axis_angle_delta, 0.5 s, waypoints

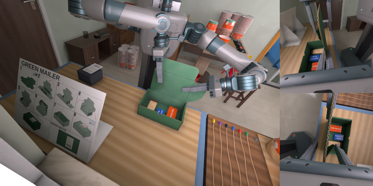R 478 43 201, 6 25 -97, 97 -24 0, 71. L 506 174 169, -21 -82 -53, -97 24 0, 2. Base. Camera 1070 -40 585, -74 -3 -67, -15 98 13

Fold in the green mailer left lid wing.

right position: 0.0 0.1 0.0; rotation: 0.41 -0.91 0.06 0.3; gripper: 0.2
left position: 2.3 9.8 1.0; rotation: -0.25 0.17 0.95 0.3; gripper: 6.7
base: 0.0 0.0 0.0
